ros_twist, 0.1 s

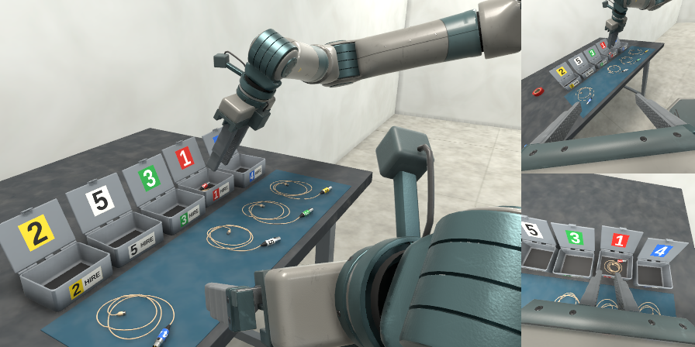R 743 -196 103, 42 -28 -87, -56 -83 0, 30. L 658 316 169, 26 -79 -55, -96 -26 -9, 128. Camera 697 655 433, -4 -92 -39, -100 5 -1

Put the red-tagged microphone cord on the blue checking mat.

right_twist: {linear: {x: 0.092, y: -0.051, z: -0.099}, angular: {x: 0.00, y: 0.00, z: 0.00}}
right_gripper: {position: 0.030}
left_twist: {linear: {x: 0.000, y: 0.000, z: 0.000}, angular: {x: 0.00, y: 0.00, z: 0.00}}
left_gripper: {position: 0.128}
